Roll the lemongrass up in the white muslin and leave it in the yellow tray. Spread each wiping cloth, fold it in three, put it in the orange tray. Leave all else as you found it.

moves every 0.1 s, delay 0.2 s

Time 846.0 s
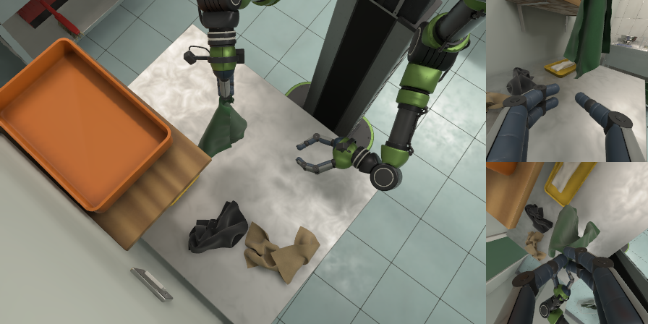C573 R489729365501597476496524597000t500492645i512503647m488503646e531729451 L541785343404526505506500600023t500521646i512480647m488480646e616727394

hold
hold
hold
hold
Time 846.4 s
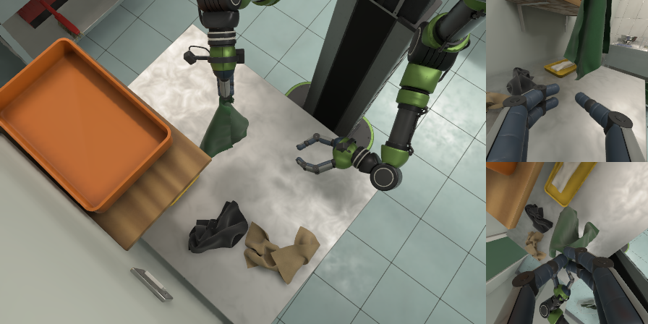C573 R489729365501597476496524597000t500492645i512503647m488503646e531729451 L541785343404526505506500600023t500521646i512480647m488480646e616727394

hold
hold
hold
hold
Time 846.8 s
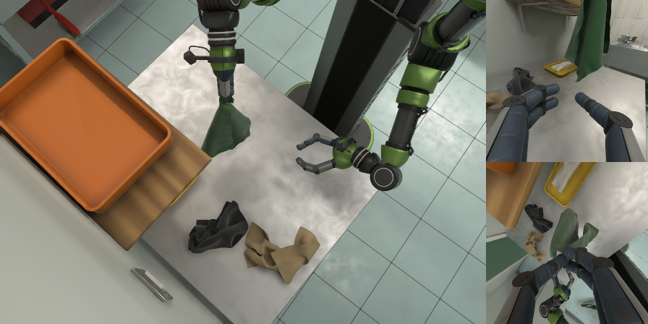C573 R489729365501597476496524597000t500492645i512503647m488503646e531729451 L541785343404526505506500600023t500521646i512480647m488480646e616727394

hold
hold
hold
hold
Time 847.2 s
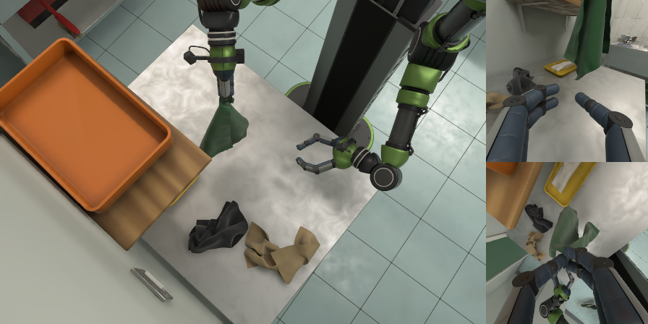C573 R489729365501597476496524597000t500492645i512503647m488503646e531729451 L541785343404526505506500600023t500521646i512480647m488480646e616727394

hold
hold
hold
hold
hold
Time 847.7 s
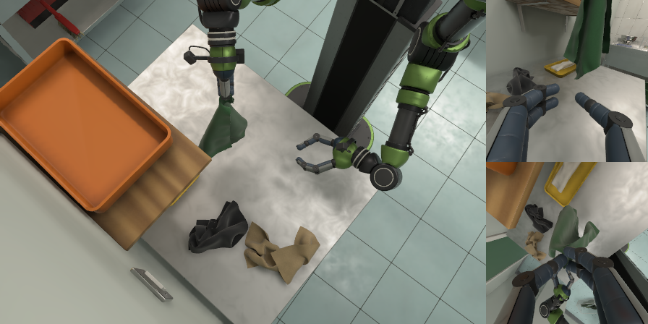C573 R489729365501597476496524597000t500492645i512503647m488503646e531729451 L541785343404526505506500600023t500521646i512480647m488480646e616727394

hold
hold
hold
hold
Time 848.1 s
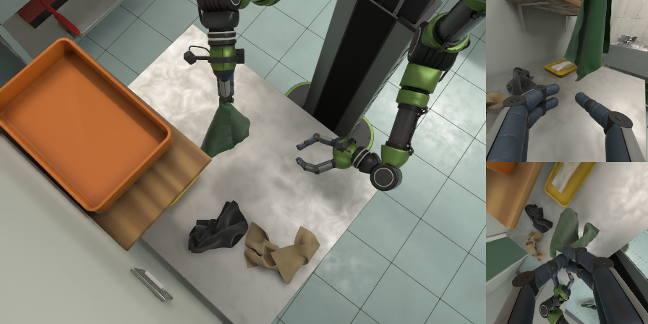C573 R489729365501597476496524597000t500492645i512503647m488503646e531729451 L541785343404526505506500600023t500521646i512480647m488480646e616727394

hold
hold
hold
hold
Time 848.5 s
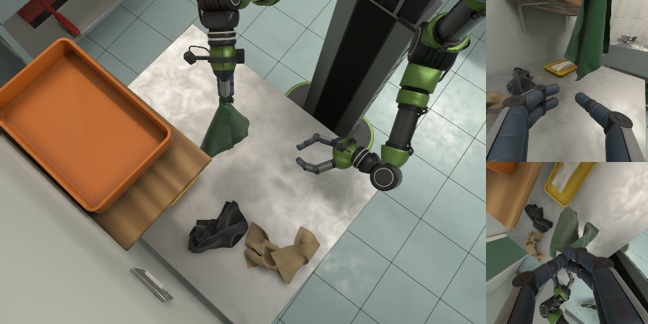C573 R489729365501597476496524597000t500492645i512503647m488503646e531729451 L541785343404526505506500600023t500521646i512480647m488480646e616727394

hold
hold
hold
hold
hold
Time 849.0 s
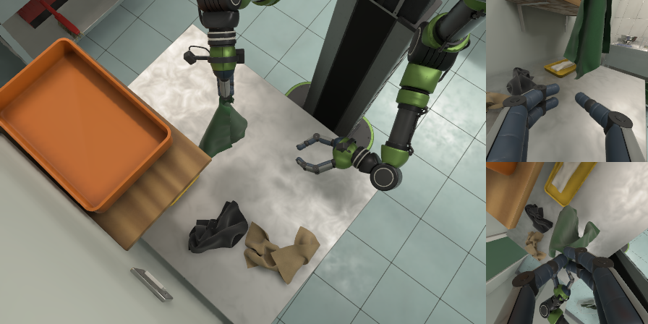C573 R489729365501597476496524597000t500492645i512503647m488503646e531729451 L541785343404526505506500600023t500521646i512480647m488480646e616727394

hold
hold
hold
hold
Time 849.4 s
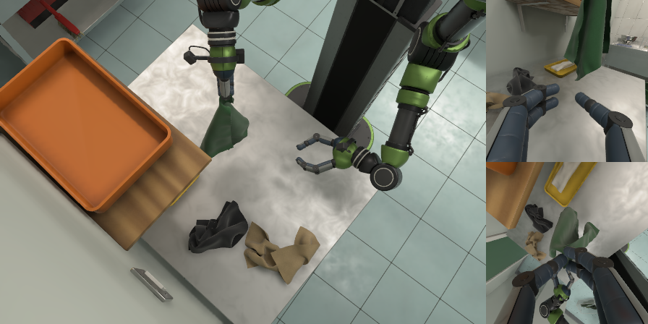C573 R489729365501597476496524597000t500492645i512503647m488503646e531729451 L541785343404526505506500600023t500521646i512480647m488480646e616727394

hold
L493500502t500501500i500499500m500499500
L485500503500500501500t500504500i500496500m500496500
L474500504
L466500505500500502500
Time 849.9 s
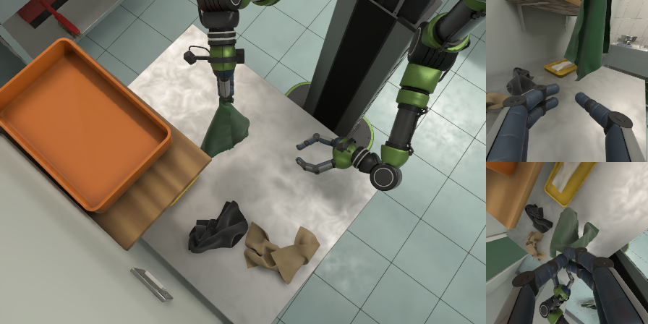C573 R489729365501597476496524597000t500492645i512503647m488503646e531729451 L539785344404526505506500600024t500521646i512480647m488480646e617727393

L460500506500500502500
L458500506500500502500i500499500
L458500506500500502500
L458499506500500502500
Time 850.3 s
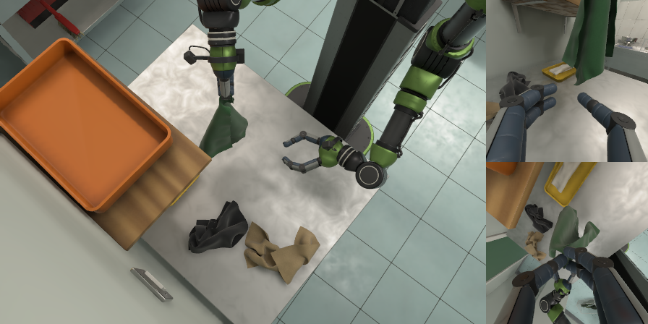C573 R489729365501597476496524597000t500492645i512503647m488503646e531729451 L527785345403524505506500600031t500525646i512477647m488476646e619728387

L458500506500500502500
L459500506
L467500505500500501500
L476499505500500501500
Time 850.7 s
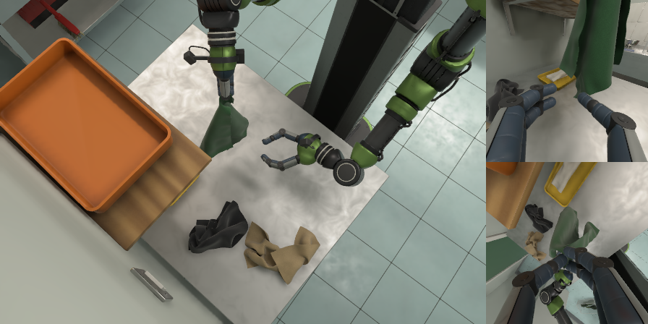C573 R489729365501597476496524597000t500492645i512503647m488503646e531729451 L513786347403522505506500600031t500525646i512476647m488476646e616729380

L487499503
hold
hold
hold
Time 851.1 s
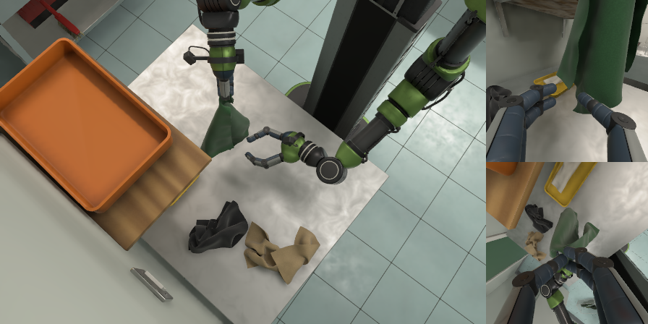C573 R489729365501597476496524597000t500492645i512503647m488503646e531729451 L504786349402521505506500600031t500525646i512476647m488476646e614729377

R501499501
hold
hold
hold
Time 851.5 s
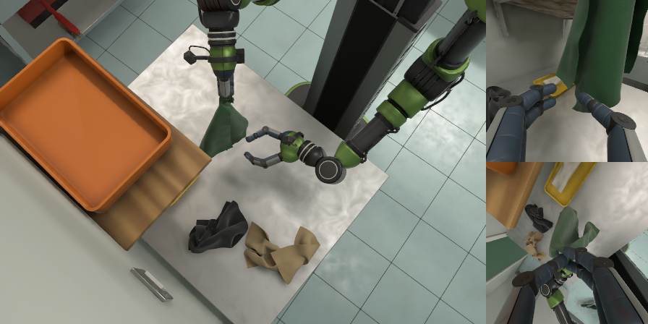C573 R489729365501597476496524597000t500492645i512503647m488503646e531729451 L504786349402521505506500600031t500525646i512476647m488476646e614729376

L495500503
L490500505
L481500507
L476500508
L474499507
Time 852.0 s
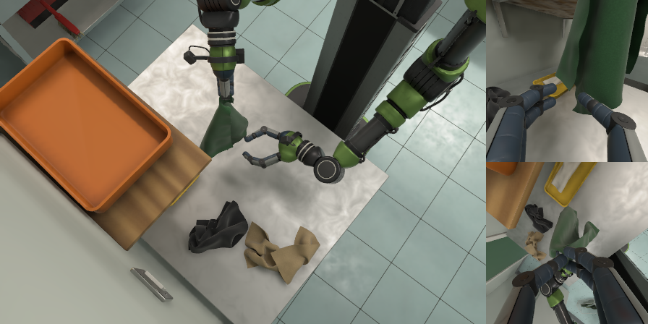C573 R489729365501597476496524597000t500492645i512503647m488503646e531729451 L502786350402521505505500600031t500525646i512476647m488476646e613730375

L476499504
L480499501
L482499499
L487500498
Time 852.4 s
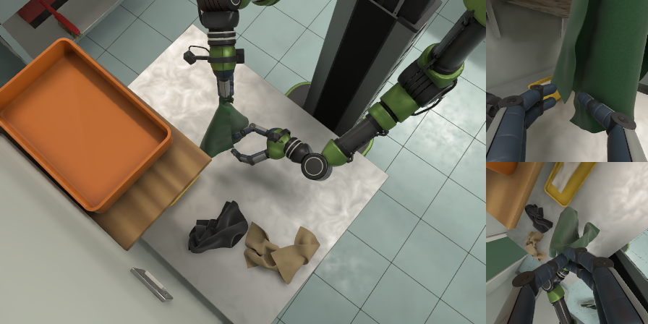C573 R489729365501597476496524597000t500492645i512503647m488503646e531729451 L493786351402521505505500600031t500525646i512476647m488476646e608730371

L491500497
L496500498
L498499499
hold
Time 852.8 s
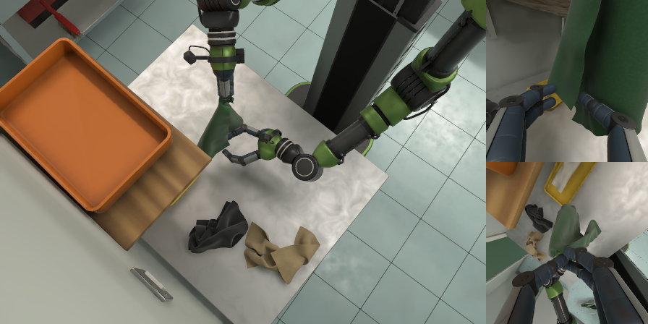C573 R489729365501597476496524597000t500492645i512503647m488503646e531729451 L488786350402521505505500600031t500525646i512476647m488476646e605730369

hold
hold
hold
hold
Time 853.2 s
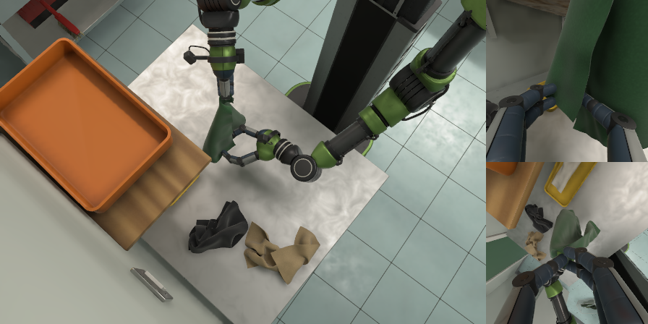C573 R489729365501597476496524597000t500492645i512503647m488503646e531729451 L488786350402521505506500600031t500525646i512476647m488476646e604730369

hold
hold
Lt500495500i500504500m500504500
Lt500494500i500505500m500505500
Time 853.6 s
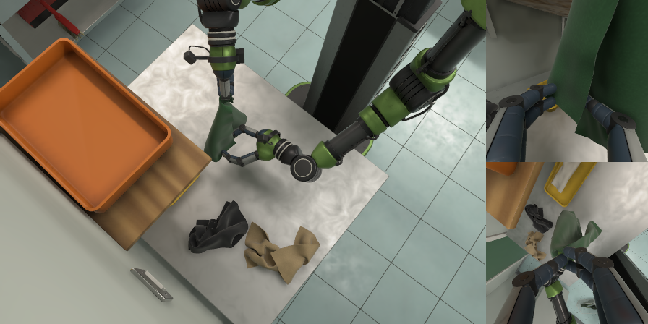C573 R489729365501597476496524597000t500492645i512503647m488503646e531729451 L488786350402521505506500600031t500525646i512476647m488476646e604730369

Lt500494500i500505500
Lt500494500i500505500m500505500
Lt500494500i500505500m500505500
Lt500494500i500505500m500505500
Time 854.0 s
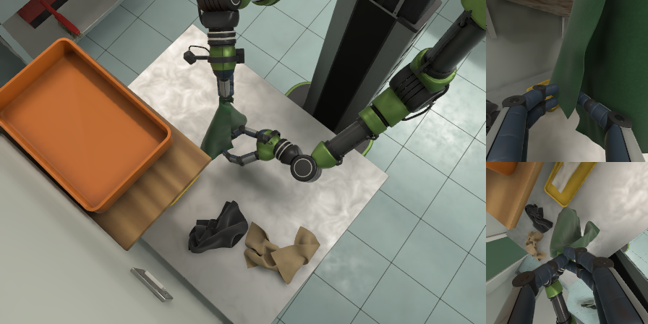C573 R489729365501597476496524597000t500492645i512503647m488503646e531729451 L488786350402521505506500600021t500519646i512481647m488481646e604730369

Lt500494500i500505500m500505500
Lt500494500i500505500m500505500
Lt500494500i500505500m500505500
Lt500494500i500505500m500505500
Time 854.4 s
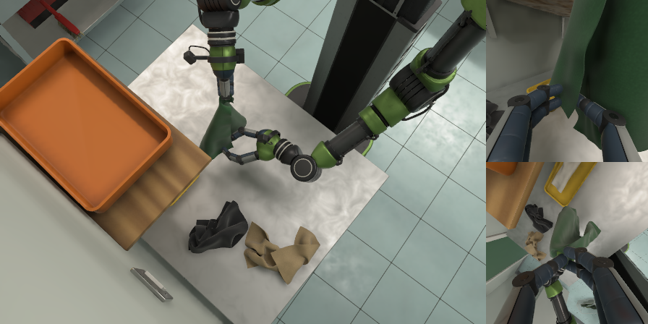C573 R489729365501597476496524597000t500492645i512503647m488503646e531729451 L488786350402521505506500600008t500512646i512486647m488487647e604730369

Lt500494500i500505500m500505500
Lt500494500i500505500m500505500
Lt500495499i500506499m500506499
Lt500497499i500507499m500507499
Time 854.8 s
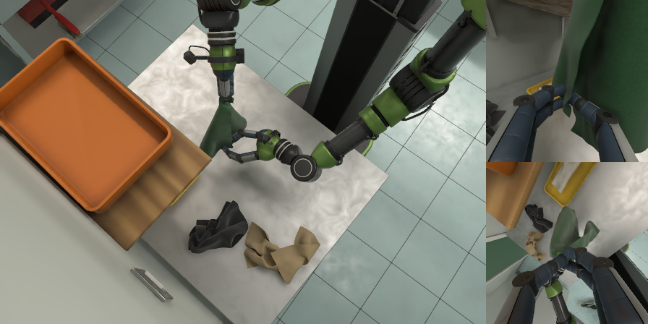C573 R489729365501597476496524597000t500492645i512503647m488503646e531729451 L488786350402521505506500600000t500506647i512491647m488491647e604730369

Li500508499m500508499
Lm500508499
Lt500486493i500510495m500510495
Lt500476487i500517491m500517491
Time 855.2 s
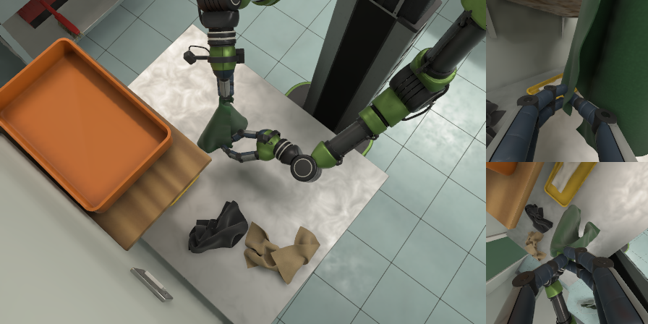C573 R489729365501597476496524597000t500492645i512503647m488503646e531729451 L488786350402521505506500600000t500507648i512494648m488493648e604730369

Lt500470481i500522487m500522487
hold
hold
Lt500473483
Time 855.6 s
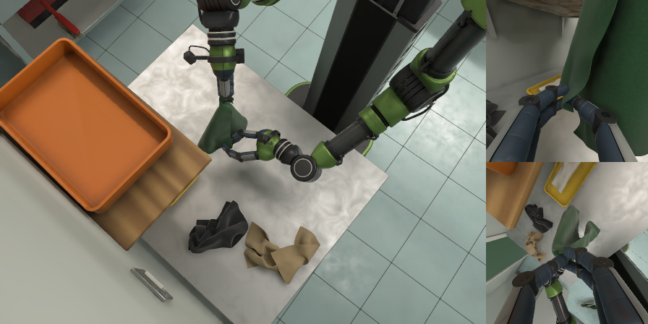C573 R489729365501597476496524597000t500492645i512503647m488503646e531729451 L488786350402521505506500600000t500504646i512495647m488495647e604730369

hold
hold
hold
hold
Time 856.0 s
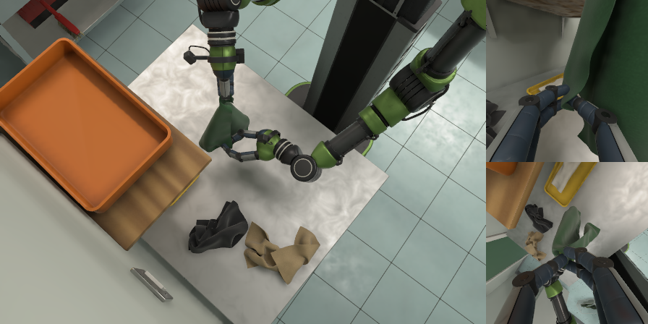C573 R489729365501597476496524597000t500492645i512503647m488503646e531729451 L488786350402521505506500600000t500504646i512495647m488496647e604730369

hold
hold
hold
hold
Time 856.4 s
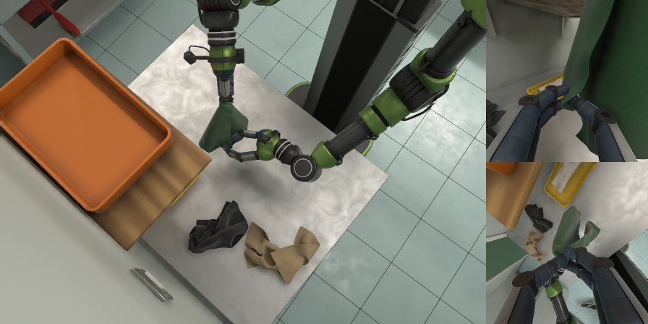C573 R489729365501597476496524597000t500492645i512503647m488503646e531729451 L488786350402521505506500600000t500504646i512495647m488496647e604730369

hold
hold
hold
hold
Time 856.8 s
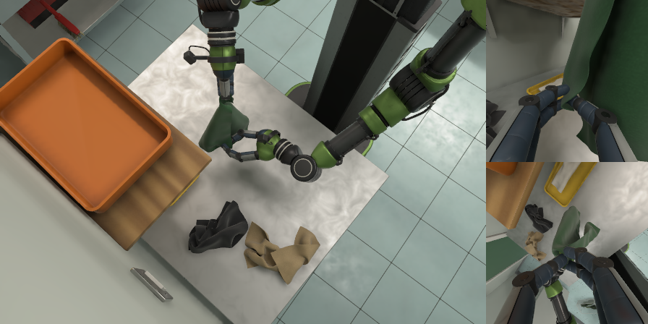C573 R489729365501597476496524597000t500492645i512503647m488503646e531729451 L488786350402521505506500600000t500504646i512495647m488496647e604730369

R500500501499497503500 L503499498499500499500
R499501501499494505500 L505499495497500498500
R498502501499489509500 L509498492494501496500
R498503500500486511500 L511497490492501494500
R497504500501484512500 L512496488491501493500
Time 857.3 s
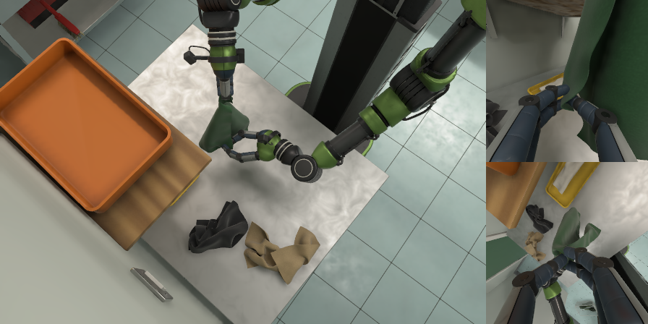C573 R488729365499597475490525596000t500492645i512503647m488503646e531729451 L489786349403523505506502600000t500504646i512495647m488496647e605730370

R497504500501484513500 L512496487491500492500
R497505500501483513500 L512496487491500492500
R497505499502483513500 L512496487491500492500
R497506499502484513500 L512495488491501493500m500520489
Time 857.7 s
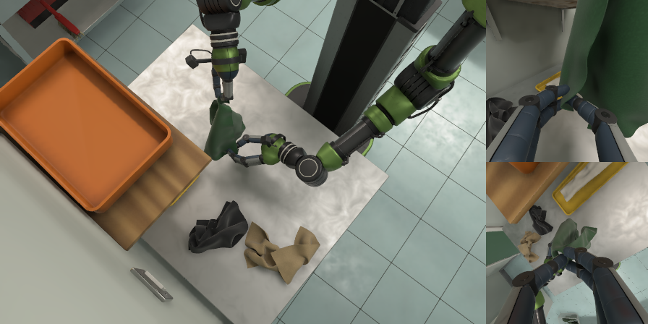C573 R487731365489596475469521593000t500492645i512503647m488503646e531729452 L493785345405531503507512599000t500504646i512495647m488496647e609730372

R497505499502484513500 L512495488491501493500
R496506500502484513500 L512495488491501492500
R497506499502484513500 L512495488491500492500
R497507499503484513500 L511494489490500492500
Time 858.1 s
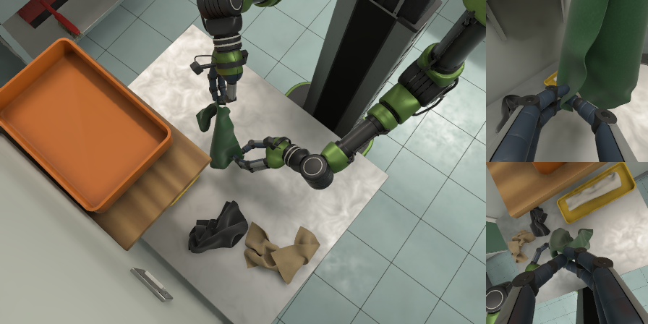C573 R485733364479594474449512585000t500492645i512502647m488503646e531729452 L497784340408540500510522597000t500504646i512496647m488496647e611730374

R497507499503484513500 L511494489490500493500
R497507499503484513500 L511493489491501493500
R497507499503484513500 L511493489491501492500
R498507498504484513500 L511493489491501492500
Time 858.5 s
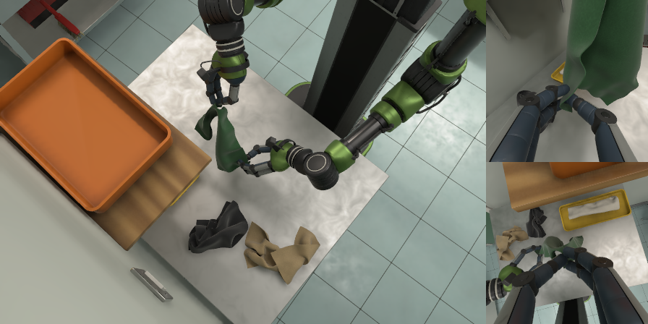C573 R483735363470591472432500574000t500492645i512502647m488503646e531729452 L501782336412548496513532594000t500504646i512496647m488496647e613730375

R498508498504485513500 L511493490491500492500
R498508498504485513500 L511493490491500493500
R498508498504485513500 L511493490490500493500
R498508498505484512500 L510493490490501493500
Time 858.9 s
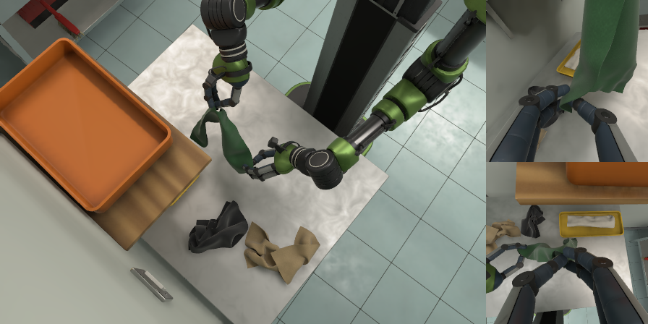C573 R482738362461587470421485559000t500492645i512502647m488503646e531729453 L504780332417555491517540590000t500504646i512496647m488496647e613730376

R498509498505485512500 L510492490491501492500
R497509497505485512500 L510492490491501492500
R497509497505485512500 L509492490491500492500
R498509497506484512500 L509492491491500492500
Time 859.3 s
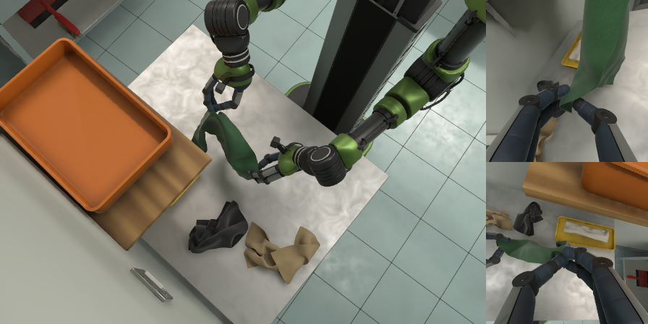C573 R481741361454583467415470543000t500492645i512502647m488503646e531729453 L508778328422560485522549585000t500504646i512496647m488496647e614729376

R499509497506484511500 L510491492490500493500
R499509497506485511500 L510491491490501493500
R498510497506485511500 L510492491491501492500
R499510497507485511500 L509491491491501492500
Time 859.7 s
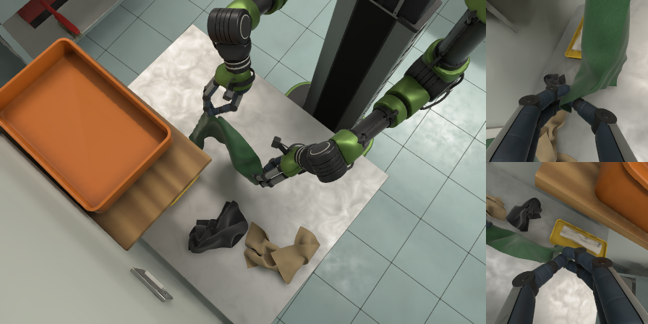C573 R480745360450578463414456524000t500492645i512502647m488503646e531729453 L511775324427565478527556579000t500504646i512496647m488496647e615729376

R498510496507484511500 L509491492491500492500
R499510496507484510500 L508491492490500493500
R499511496507484510500 L508491493491500493500
R499511496507484510500 L509490493491501492500
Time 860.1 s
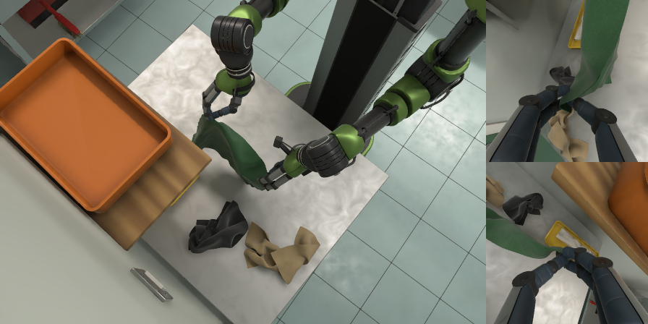C573 R479748358447575460418443504000t500492645i512502647m488503646e530729453 L514773321433569472533561572000t500504646i512496647m488496647e614729376

R499511496507484510500 L509490493491501492500
R499510495507484509500 L508490493490501492500
R500511495507484509500 L508491493490500492500
R500511495507484509500 L507490493490500492500
